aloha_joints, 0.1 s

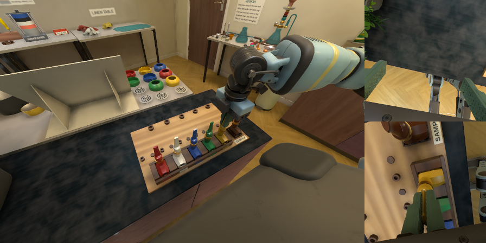R joints 145 72 -105 129 -83 89 -32, 407 -319 131, 0 0 -100, -100 3 0, 6. L joints 153 58 -94 116 113 -101 60, 437 272 262, 0 0 -100, 0 -100 0, 110. Torso joints 278. Base. Head -29 48. Camera 221 -38 467, 59 -32 -74, -48 -88 0
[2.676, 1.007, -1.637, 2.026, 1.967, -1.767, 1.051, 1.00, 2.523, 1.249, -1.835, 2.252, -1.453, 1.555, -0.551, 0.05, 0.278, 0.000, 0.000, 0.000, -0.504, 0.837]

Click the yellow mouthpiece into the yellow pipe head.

[2.675, 1.007, -1.638, 2.026, 1.967, -1.766, 1.051, 1.00, 2.522, 1.249, -1.836, 2.253, -1.455, 1.553, -0.550, 0.41, 0.278, 0.000, 0.000, 0.000, -0.503, 0.837]
